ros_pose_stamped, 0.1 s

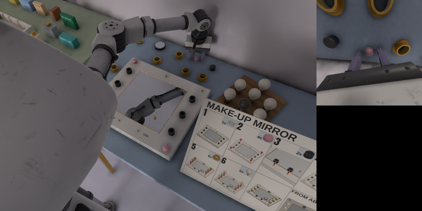R 888 -28 15, 11 3 -99, -35 94 0, 44. Base. Camera 147 -315 787, 44 33 -83, 52 -85 -6
pose: {position: {x: 0.8877, y: -0.0281, z: 0.0148}, orientation: {x: -0.176, y: 0.983, z: 0.007, w: 0.055}}
gripper: {position: 0.0445}
base: {forward: 0.0000, left: 0.0000, turn_left: 0.000}

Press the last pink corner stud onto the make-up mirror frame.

gripper: {position: 0.0044}
